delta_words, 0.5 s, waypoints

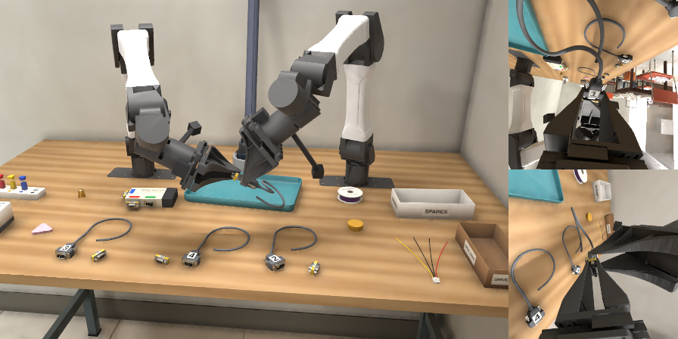R -44 371 855, 90 44 -6, 44 -90 -4, 12. L -14 376 846, -78 63 3, -5 -1 -100, 32. Camera 519, 0 39 92, 100 1 0

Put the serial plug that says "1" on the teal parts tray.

R right 1 away 1 tipaway 0 close 4 L left 3 up 3 away 1 cw 1 tipleft 1 close 5
